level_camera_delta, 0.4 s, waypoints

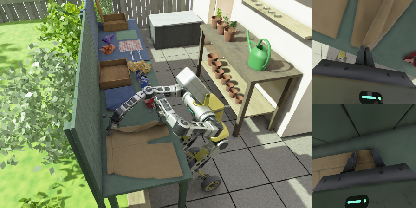R -407 1294 1145, -52 85 -11, -21 0 98, 44. L -1 1184 1153, 0 100 -1, -40 1 92, 4. Base. Camera 2112, -2 66 75, 100 3 0

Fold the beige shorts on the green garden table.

R501505496501500500487 L499500500500500500496 B500500500
